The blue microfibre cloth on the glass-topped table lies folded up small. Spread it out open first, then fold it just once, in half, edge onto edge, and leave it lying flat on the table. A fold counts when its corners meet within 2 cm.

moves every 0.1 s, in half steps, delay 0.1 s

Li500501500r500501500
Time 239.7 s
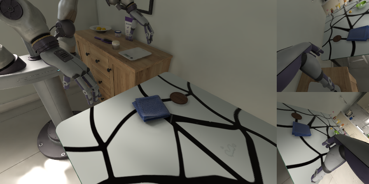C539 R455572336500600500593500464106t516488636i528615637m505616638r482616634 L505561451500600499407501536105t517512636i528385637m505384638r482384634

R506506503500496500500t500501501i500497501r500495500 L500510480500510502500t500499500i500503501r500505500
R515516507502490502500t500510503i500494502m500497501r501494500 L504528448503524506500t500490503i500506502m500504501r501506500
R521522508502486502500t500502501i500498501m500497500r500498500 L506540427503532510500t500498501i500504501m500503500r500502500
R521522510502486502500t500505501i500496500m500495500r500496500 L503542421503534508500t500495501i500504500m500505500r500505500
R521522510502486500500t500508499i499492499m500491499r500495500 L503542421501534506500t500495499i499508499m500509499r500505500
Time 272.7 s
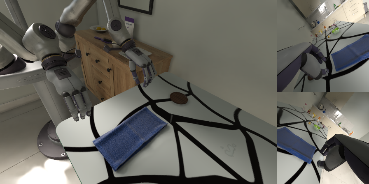C539 R459582322516597482566476429028t516529637i524574638m506574638r486574634 L509582368519597485425524562028t517471636i524426638m506426638r486425634

hold
hold
hold
hold
hold
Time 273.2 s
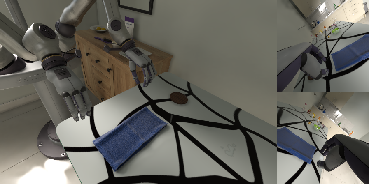C539 R459582322516597482566476429028t516529637i524574638m505574638r486574634 L509582368519597485425524562028t517471636i524426638m505426638r486425634

done
